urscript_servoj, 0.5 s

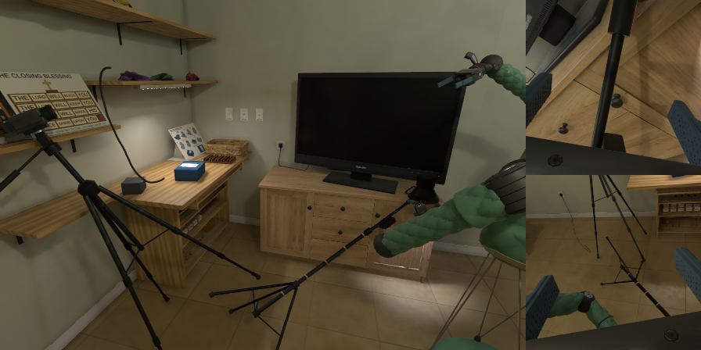R joints 142 73 -93 128 -54 51 7, 508 -204 1440, 46 77 -44, 86 -52 0, 110. L joints 44 2 -90 94 -32 -60 19, 639 -384 688, 83 -52 -21, -40 -28 -87, 110. Torso joints 599. Base. Camera -120 1320 1458, 77 -55 -32, -58 -81 0
servoj([2.4813, 1.2682, -1.6247, 2.2382, -0.9352, 0.8923, 0.1251]) # right
rq_move(0) # right
servoj([0.7662, 0.0383, -1.5778, 1.6319, -0.5632, -1.0516, 0.3349]) # left
rq_move(0) # left
set_torso([0.599])
set_base([0.000, 0.000, 0.0000])

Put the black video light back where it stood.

servoj([2.4811, 1.2678, -1.6247, 2.2363, -0.9342, 0.8934, 0.1240]) # right
servoj([0.7585, 0.0750, -1.5864, 1.7447, -0.5574, -1.1211, 0.2988]) # left
set_base([0.000, 0.000, 0.0005])
